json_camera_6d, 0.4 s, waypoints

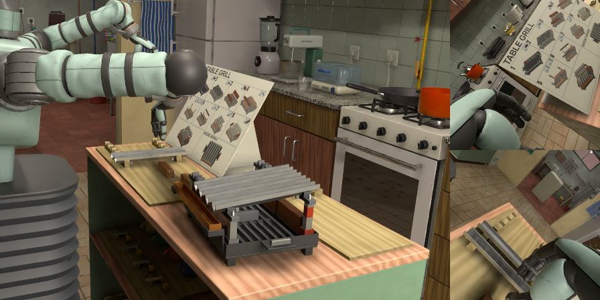R -177 -42 1449, -3 96 28, -43 -26 86, 24, tips 12 21 105, 17 58 105, 4 58 106. L -265 -276 1789, -4 96 26, -100 -4 -3, 40, tips 13 -13 104, 18 -65 105, 3 -66 105. Base. Camera 1340, 4 -96 -27
{"right": {"position": [-0.177, -0.042, 1.449], "rotation": [-0.902, 0.091, -0.423, -0.431, -0.262, 0.863], "gripper": 0.024, "thumb": [0.012, 0.021, 0.105], "index": [0.017, 0.058, 0.105], "middle": [0.004, 0.058, 0.106]}, "left": {"position": [-0.265, -0.276, 1.789], "rotation": [0.017, 0.261, -0.965, -0.999, -0.037, -0.028], "gripper": 0.040, "thumb": [0.013, -0.013, 0.104], "index": [0.018, -0.065, 0.105], "middle": [0.003, -0.066, 0.105]}, "base": [0.000, 0.000, 0.000]}

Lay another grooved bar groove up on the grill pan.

{"right": {"position": [-0.219, -0.039, 1.528], "rotation": [-0.909, 0.113, -0.401, -0.417, -0.271, 0.868], "gripper": 0.025, "thumb": [0.012, 0.021, 0.105], "index": [0.017, 0.058, 0.105], "middle": [0.004, 0.057, 0.105]}, "left": {"position": [-0.265, -0.276, 1.789], "rotation": [0.017, 0.260, -0.965, -0.999, -0.036, -0.027], "gripper": 0.040, "thumb": [0.013, -0.013, 0.104], "index": [0.018, -0.065, 0.105], "middle": [0.003, -0.066, 0.105]}, "base": [0.000, 0.000, 0.000]}
